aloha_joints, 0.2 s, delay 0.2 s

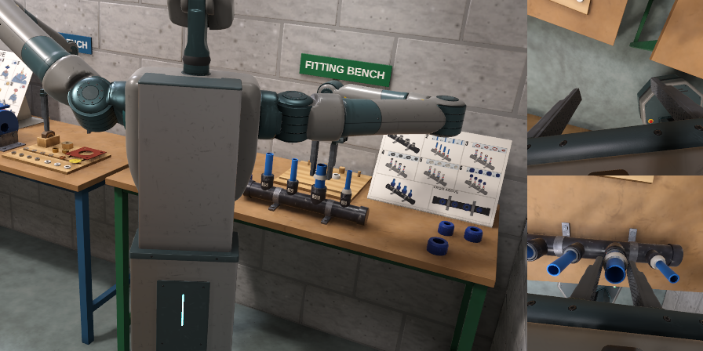R joints 98 83 -96 143 -88 90 -90, 355 -390 143, 0 0 -100, -52 -86 0, 45. L joints -41 131 21 101 118 -60 26, 569 447 179, 0 0 -100, 0 -100 0, 128. Torso joints 678. Base. Camera -1213 -61 717, 93 -9 -35, -6 -99 8
[-0.715, 2.291, 0.369, 1.769, 2.061, -1.049, 0.455, 1.00, 1.705, 1.457, -1.679, 2.487, -1.541, 1.573, -1.570, 0.35, 0.678, 0.000, 0.000, 0.000]

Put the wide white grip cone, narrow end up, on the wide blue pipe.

[-0.717, 2.291, 0.368, 1.770, 2.060, -1.047, 0.455, 1.00, 1.693, 1.457, -1.782, 2.491, -1.640, 1.501, -1.565, 0.27, 0.679, 0.000, 0.000, 0.000]
